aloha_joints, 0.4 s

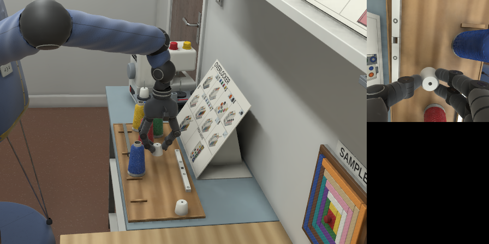R joints 127 39 -127 111 -69 22 -36, 722 -256 70, 0 0 -100, -98 -22 0, 20, tips 0 -21 176, 15 22 177, -15 22 178. Torso joints 469. Base. Camera 785 -1751 905, 1 90 -45, 100 3 8
[2.222, 0.683, -2.217, 1.941, -1.209, 0.383, -0.623, 0.13, 0.000, -0.021, 0.176, 0.015, 0.022, 0.177, -0.015, 0.022, 0.178, 0.469, 0.000, 0.000, 0.000]

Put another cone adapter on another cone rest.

[2.265, 0.570, -2.153, 1.889, -1.235, 0.488, -0.558, 0.04, 0.000, -0.013, 0.173, 0.015, 0.015, 0.175, -0.015, 0.014, 0.176, 0.469, 0.000, 0.000, 0.000]
